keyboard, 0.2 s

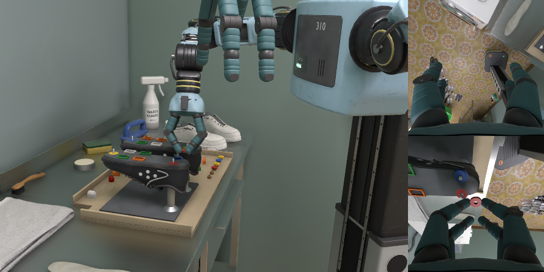R -36 315 954, -2 96 -28, 99 -1 -12, 16, tips 19 -16 131, 19 16 131, -19 11 129, -19 -12 129. L 33 52 484, 0 100 0, -23 0 97, 112, tips 19 66 131, 19 -66 131, -19 -66 131, -19 66 131. Base. Camera 1413, 1 28 96, 100 -3 0

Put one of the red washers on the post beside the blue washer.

R> a16 f4 s1 i1 e3 x15 thumb 0 -1 0 middle 0 1 0 ring 0 -1 1
